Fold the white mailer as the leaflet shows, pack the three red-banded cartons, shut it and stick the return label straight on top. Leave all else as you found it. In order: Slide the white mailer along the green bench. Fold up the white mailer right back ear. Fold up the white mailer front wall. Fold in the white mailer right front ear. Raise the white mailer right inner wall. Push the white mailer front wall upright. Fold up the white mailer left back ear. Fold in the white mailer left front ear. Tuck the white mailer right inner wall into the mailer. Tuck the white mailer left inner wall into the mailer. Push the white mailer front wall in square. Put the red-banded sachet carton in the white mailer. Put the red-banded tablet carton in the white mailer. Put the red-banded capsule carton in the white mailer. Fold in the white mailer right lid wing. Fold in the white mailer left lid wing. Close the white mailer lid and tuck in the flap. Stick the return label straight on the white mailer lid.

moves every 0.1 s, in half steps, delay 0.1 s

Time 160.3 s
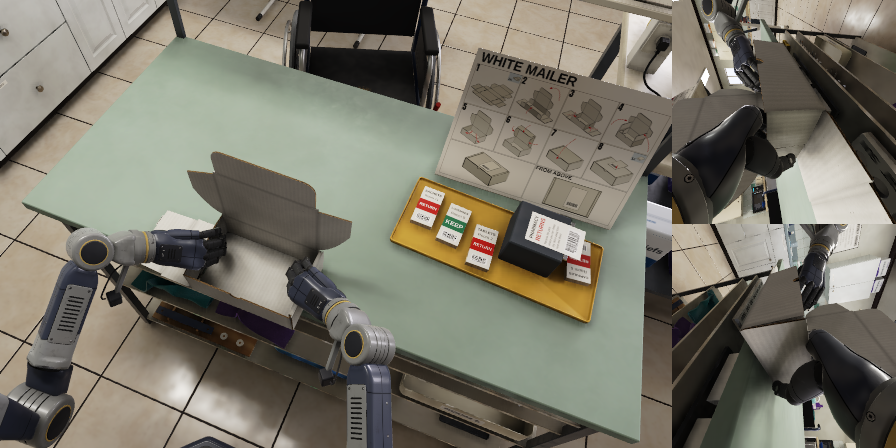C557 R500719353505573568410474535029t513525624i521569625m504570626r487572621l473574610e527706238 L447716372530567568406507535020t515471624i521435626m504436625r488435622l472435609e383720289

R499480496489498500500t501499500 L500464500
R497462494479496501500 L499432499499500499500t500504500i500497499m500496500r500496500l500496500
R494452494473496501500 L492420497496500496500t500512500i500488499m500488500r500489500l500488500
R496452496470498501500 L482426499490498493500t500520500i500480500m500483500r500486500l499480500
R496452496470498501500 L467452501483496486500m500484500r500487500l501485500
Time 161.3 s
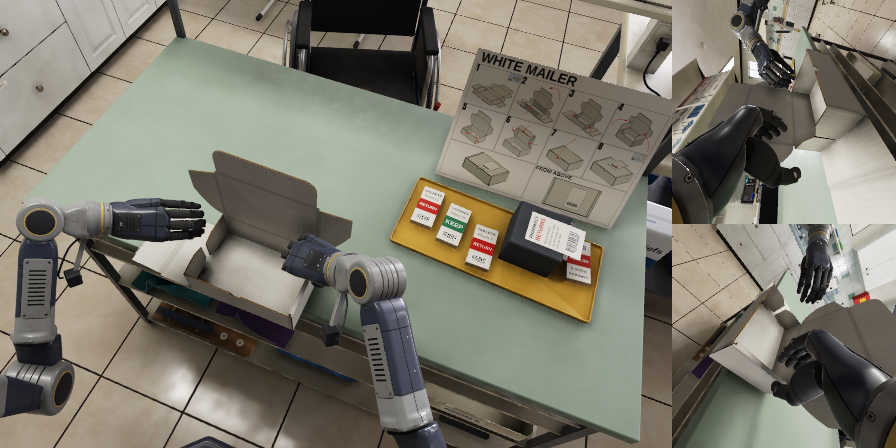C557 R498700350501595532408488538033t515523624i521571625m504571626r487571621l472573610e545681259 L436696372542573553409532527062t515492624i521415626m504415625r488414622l473412609e382717300

R425504527466496503500t500483500i500517500m500516499r500516500l501514499 L452496500475496477500
R429516525467496501500r500510500 L451500498475496477500
R452540514479498501500m500504500l500504499e472492548 L446522494477496474500
R479564504490500501500 L441548488483496469500
R496576499 L442560484486496469500
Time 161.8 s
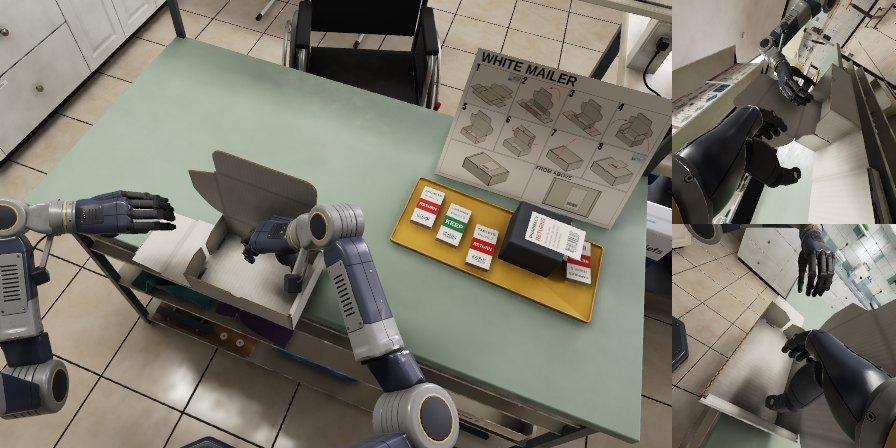C557 R481704355499600503407498537075t515502624i522592626m504591625r487592622l473591608e538673279 L422698371557573537419557513062t515492624i521415626m504415625r488414622l473412609e380718297

R501576496 L442560484486496469500
R503562497 L441560486486496469500
R500542500 L441560486486496469500
R499520499 L442560487485496467500
L443558486485496467500
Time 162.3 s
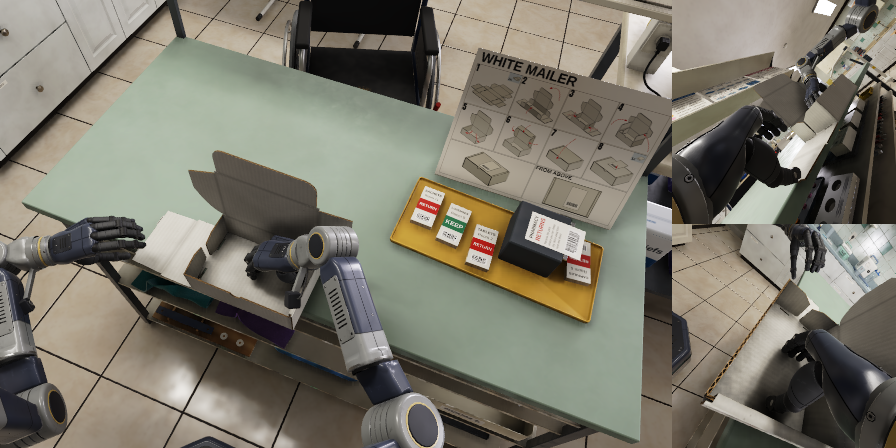C557 R481721355498600502407498537076t515500624i522592626m504592625r487592622l473594607e535682277 L407714367577556531441581501062t515492624i521415626m504415625r488414622l473412609e381720287

Rt501502501 L445558487486498469500
Rt501503501m500501500 L449554488486498472500
L468532493490498484500
hold
Rt501504501
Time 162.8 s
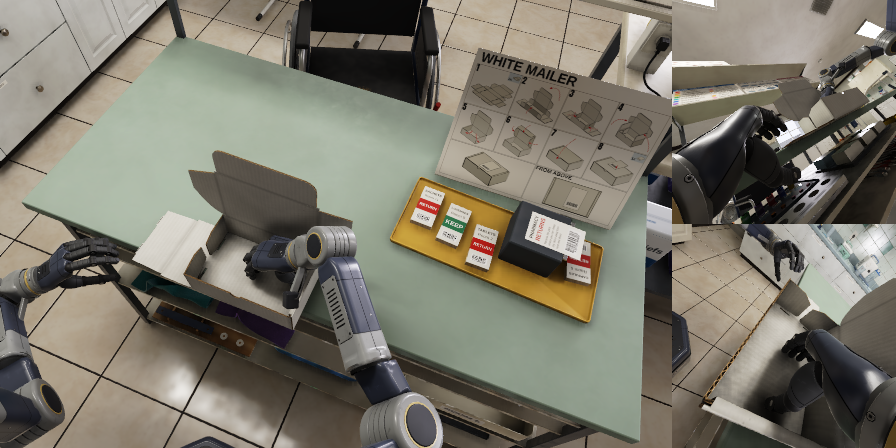C557 R480721355499600502407499537077t515500624i522592626m504591625r487592622l473594607e535682277 L393727364589537528465593488062t515492624i521415626m504415625r488414622l473412609e380720289

L503498497500500500500
hold
Rt501502500
Rt501506500i499497500m500499500
Rt501512500i499494500m500497500
Rt501515500i499492500m500496500
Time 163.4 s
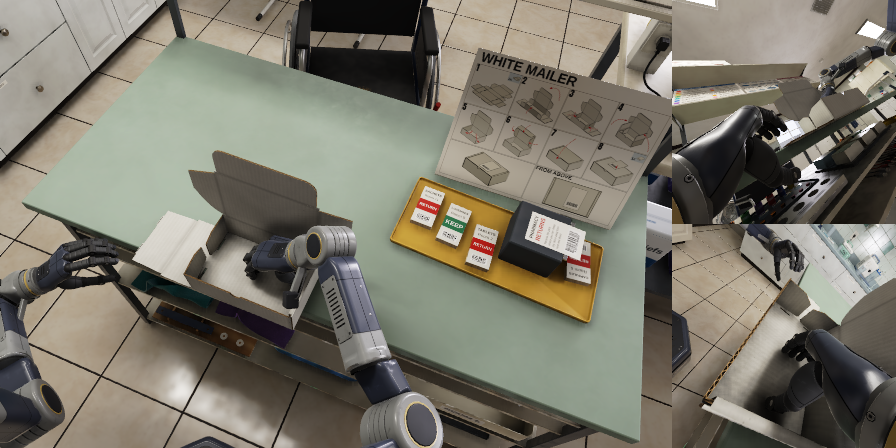C557 R480721355499600502407499537076t515500624i521591625m504591625r487592622l473594607e535681277 L393727363589537528465593488062t515492624i521415626m504415625r488414622l473412609e380720289

Rt501512501i500495501m500497501 L501498499
Rt501509501i500499501m500500501
Rt501506500
Rt500504500i500501500m500502500
Rt500502500i500502499
R499514499
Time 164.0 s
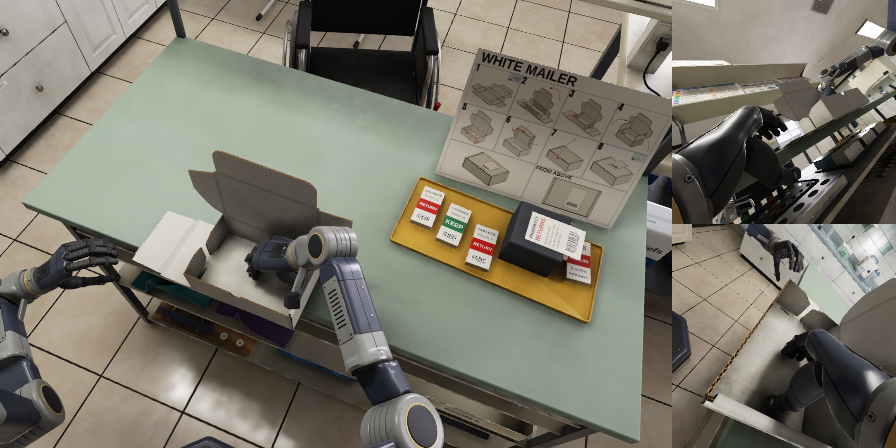C557 R481721355499600502407498537071t515503624i521588626m504589625r487592622l473594607e535682277 L394727363589537528465593488062t515492624i521415626m504415625r488414622l473412609e380720289

R499520499t500501501i500503500m500502500
R500526497
R501530496t500502500
hold
hold
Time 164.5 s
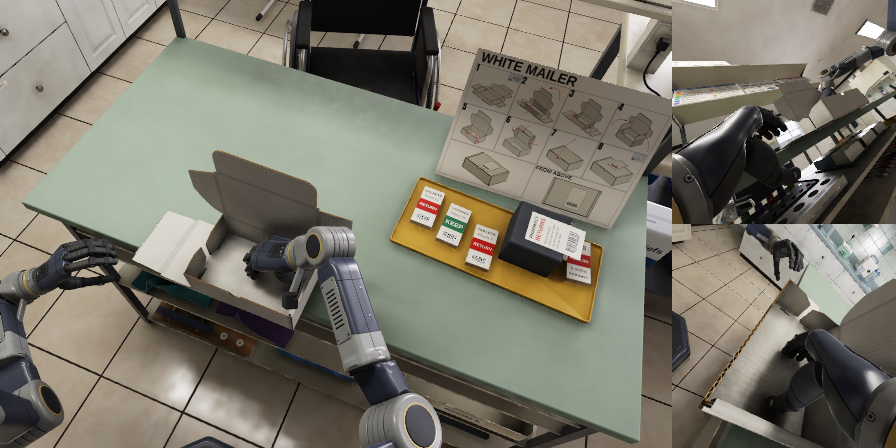C557 R480721355499600502407498538074t514501624i520589626m504590625r487592622l473594607e534682278 L393727363589537528465593488062t515492624i521415626m504415625r488414622l473412609e380720289

hold
R503532497 L511544509503494494500
R503534497t501502501 L525584511504488490500
L545570506503490492500
L559530497501496496500
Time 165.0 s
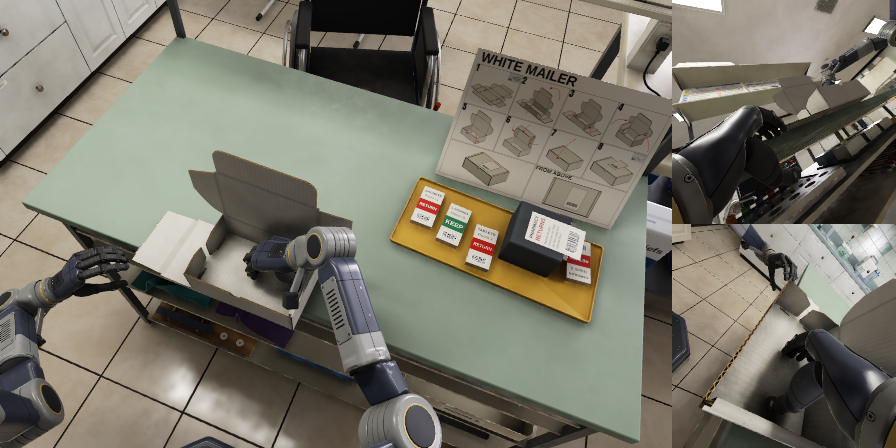C557 R480721355499600502407498537074t514501624i520589626m504590625r487592622l473594607e534682278 L397738365589532533470595488062t515492624i521415626m504415625r488414622l473412609e380720290

L552488496500502500500
L537452497499508501500
L523424500497512506500
L517410503497516511500
L521410507493520518500
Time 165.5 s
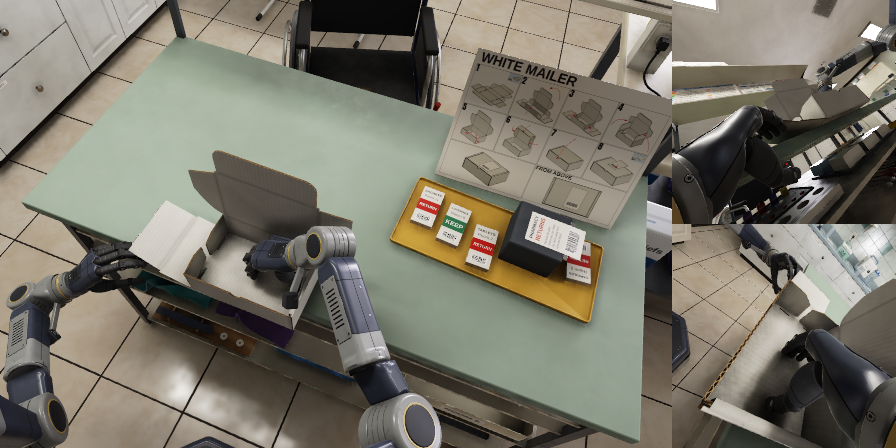C557 R480721355499600502407498537074t515500624i520589626m504590625r487592622l473594607e534682278 L408728364590534527468594490062t515492624i521415626m504415625r488414622l473412609e383721284

L527418510486522523500
L530432510483522523500
L534446511484522521500
L542464517496528513500
L551480523506532503500i500498500
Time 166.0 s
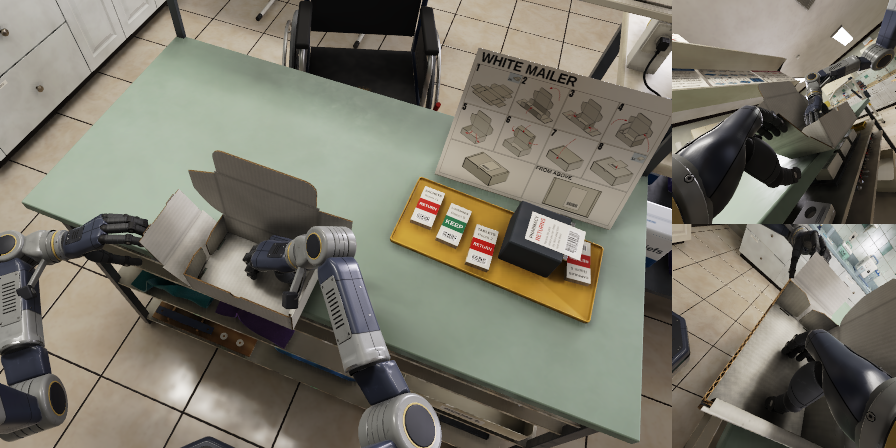C557 R480721355499600502407498537074t515500624i520589626m504590625r487592622l473594607e534682278 L416709365585553503447584488061t515492624i521416626m504415625r488414622l473412609e381719292

L559488523510534499500e490476566
L564490519511534497500i500497500
L568490512506534497500
L569488505501534499500
L544492502501520499500
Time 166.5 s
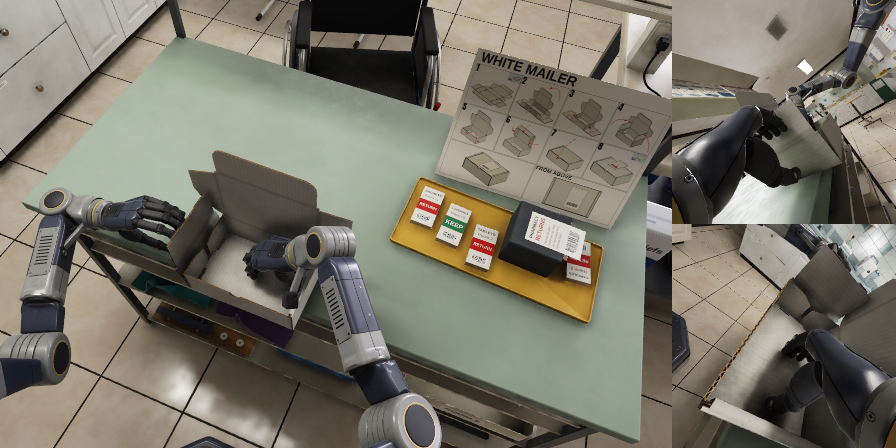C557 R480721355499600502407498537075t515500624i521589626m504590625r487592622l473594607e534682278 L432706369582553479449585512062t515492624i521415626m504415625r488414622l473412609e380712311

L516498501501506501500
Li499499499
hold
hold
Li500499500
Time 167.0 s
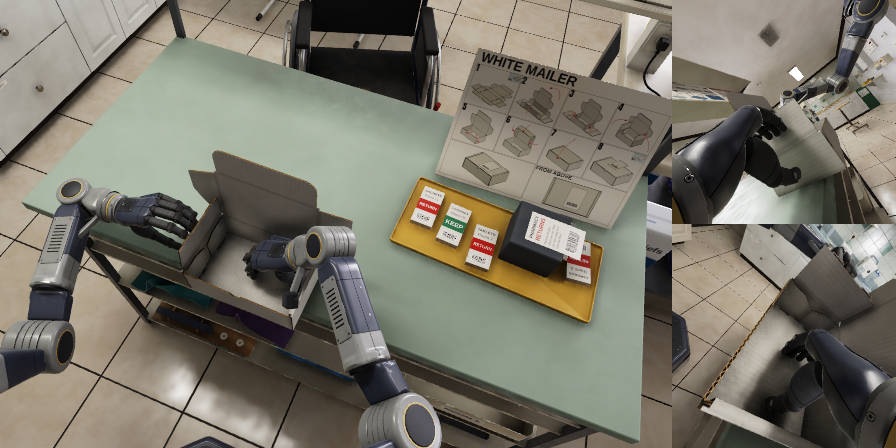C557 R480721356499600502407498537075t515500624i521589626m504590625r487592622l473594607e534682278 L436705369581553474449585516062t515492624i520414625m504415625r488414622l473412609e382709316

L503502503
hold
Li500500501
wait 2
Li500501500
L517502497500504503500
L545500489501510507500
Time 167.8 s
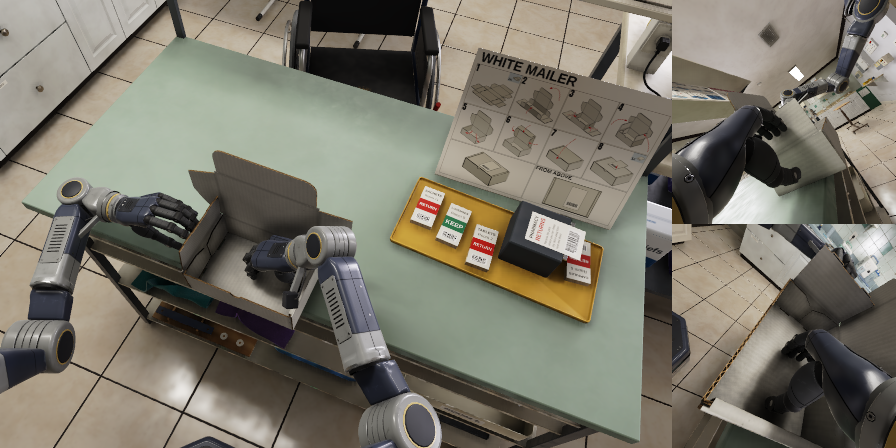C557 R480721356499600502407498537075t515500624i521589626m504590625r487592622l473594607e534682278 L436705369581553474449585516063t515492624i521414626m504415625r488414622l473412609e382709316

L558498485506512514500
L552498485508510520500
L538502487511506526500
L524504493513502530500
L516504496513500533500
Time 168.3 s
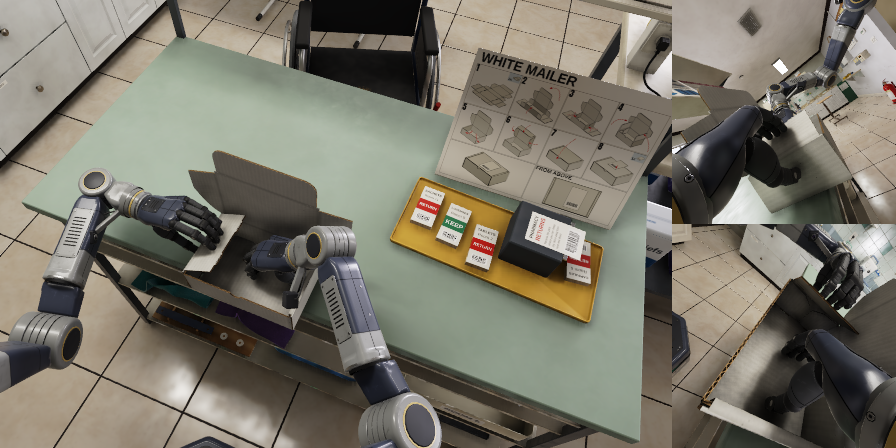C557 R480721356499600502407498537075t515500624i521589626m504590625r487592622l473594607e534682278 L447705366570566471439575525062t515492624i521415626m504415625r488414622l473412609e385708318

L513506496514500534500m500499501
L513508496514500534500
L513508496514500534500
L513508496514500534500
L513508496514500534500
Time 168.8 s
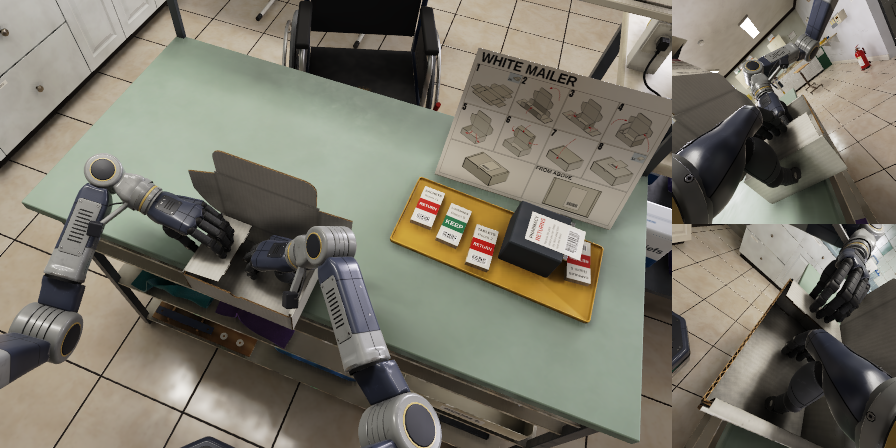C557 R480721356499600502407498537075t515500624i521589626m504591625r487592622l473594607e534682278 L449708365545587481419549533062t515492624i521415626m504414626r488414622l473412609e385706321

L508510497511500528500t500495500i500502500m500501500r500503500l500502500
L503510500507500518500t501485499i500507499m500504499r500506500l500505500
L499510501506500514500t502472496i500513499m500508499
L499510501506500511500t503461490i500519497m500511498
L500510500504500510500t503466491i500515498
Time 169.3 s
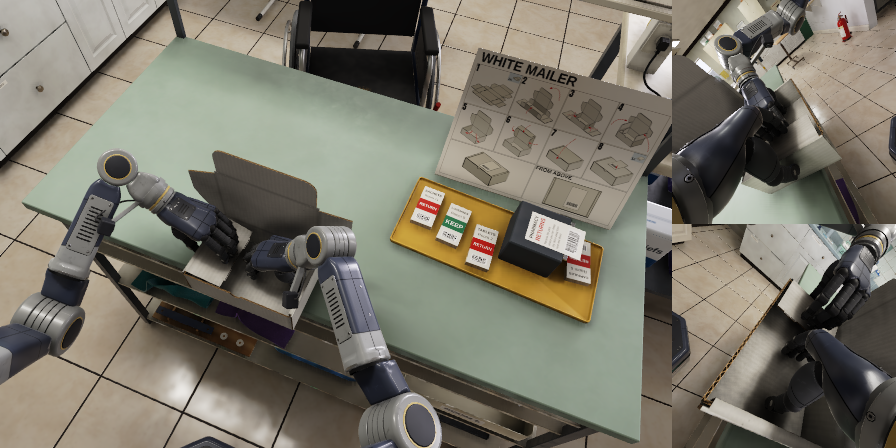C557 R480721356499600502407498537075t515500624i521589626m504591625r487592622l473594607e534682278 L449710365523597490410526536051t515485624i521420625m504417625r488419622l473417609e385703324

L504510499504500510500t503466490i500517497m500511499r500504500l500504500
L508512497504502513500t503472492r500510500l500510500
L510514496507502516500t502481495i500508499m500504500
L511518494507502518500t501487497i499503500m500499501
L511522494507502518500t501493499i499499500m500497501
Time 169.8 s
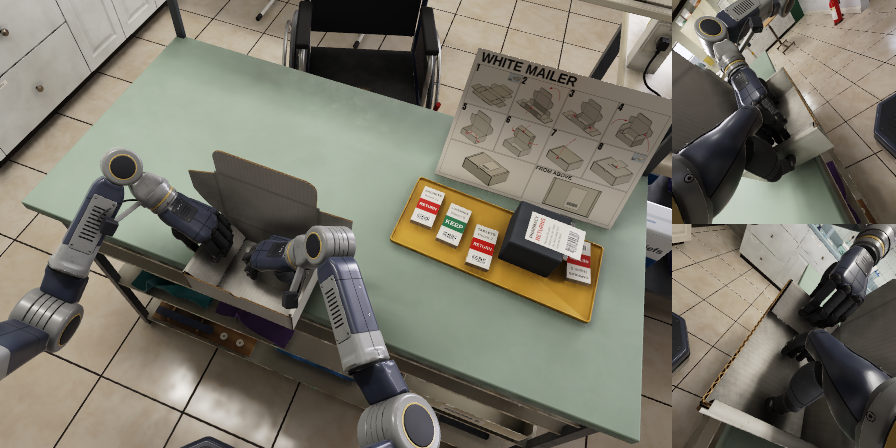C557 R480721356499600502407498537075t515499624i521588626m504591625r487592622l473594607e534682278 L447712366511599496408512537024t515472622i521433624m504431624r488428622l473426609e385702326

L508524497504502516500t501486497i500503499m500499500
L504520499503500508500t502484495m500501499
L501516499501500504500t503473490i500510497m500505498
L501514499501500504500t503470487i499512497m500506498
L503514500t504468487i499515496m500508498r500501500l500502500
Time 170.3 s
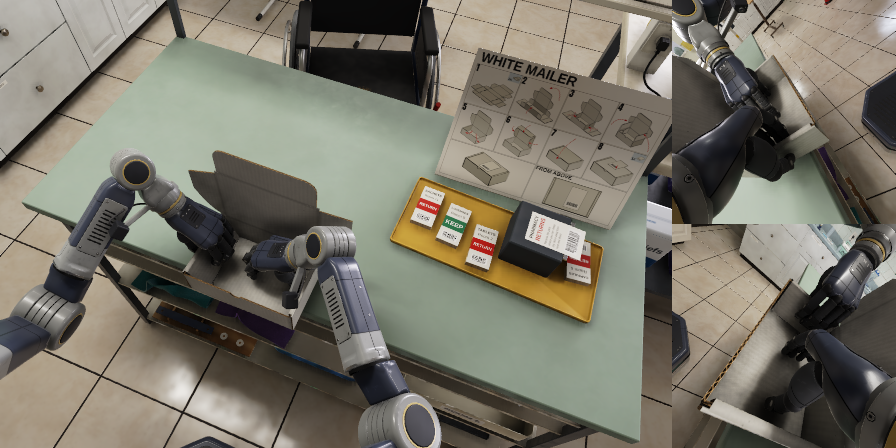C557 R480721355499600502407498537075t515500624i521589626m504591625r487592622l473594607e534682278 L446715366499600500407499537021t515469622i521435623m504431623r488429622l473427609e386701326

L500514500i500516496m500507499r500505500l500505500
L499516501499502499500i500518495m500508499l500505500
L494520503497502497500i500519494m500509498
L494520503496500499500i499520493m500509497r500507498
Lt504471486i499518494m500508497
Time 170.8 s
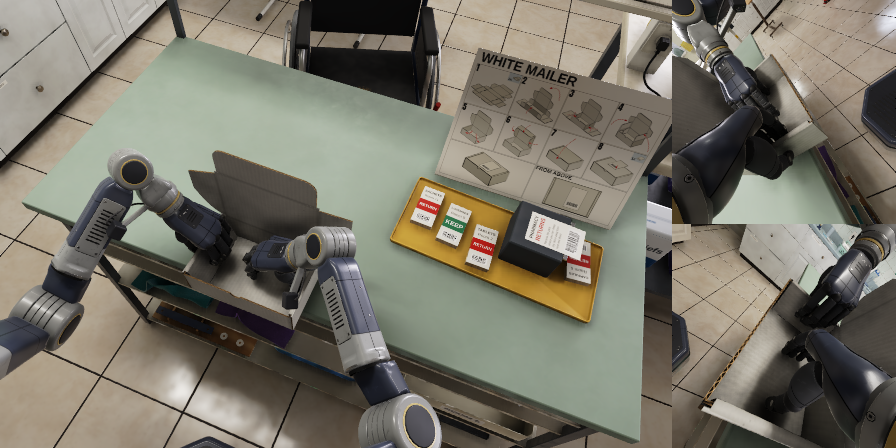C557 R480721355499600502407498538075t514501624i520589626m504592625r487592622l473594607e534682278 L445715366500600501408500538016t515465621i521434624m504433624r488433622l472432609e385702326

L497520503
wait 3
L497518503
L497516503
L497514503
hold
L497512503
hold
hold
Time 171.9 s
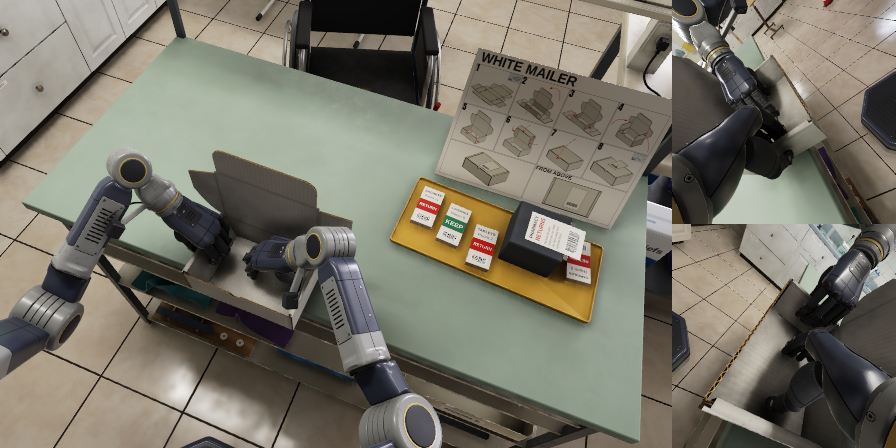C557 R480721355499600502407498537075t514501624i520589626m504592625r487592622l473594607e534682278 L445715366500600500408500538015t515464621i520434624m504433624r487434622l473432609e385701326

hold
L497510503
L497508503
L497506503
hold
Lt504469485i500520493m501510497r501506498l500503500
hold
